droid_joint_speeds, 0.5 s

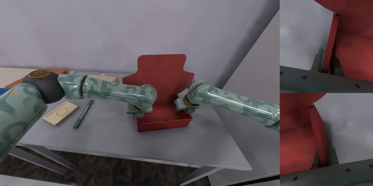R joints 84 52 -76 113 90 -95 82, 560 -227 20, 35 5 -93, 12 -99 -1, 9. L joints 108 9 -104 98 104 -105 130, 532 19 26, 34 18 -92, 12 -98 -15, 17. Torso joints 201. Base. Head 0 40. Camera 213 0 443, 76 0 -64, 0 -100 0

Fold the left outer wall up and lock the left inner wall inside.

[0.00, 0.00, 0.00, -0.01, 0.00, 0.00, -0.01, 1.00, -0.10, 0.04, 0.00, 0.00, -0.15, 0.10, -0.03, 0.87, 0.000, 0.000, 0.000, 0.000, 0.00, 0.00]
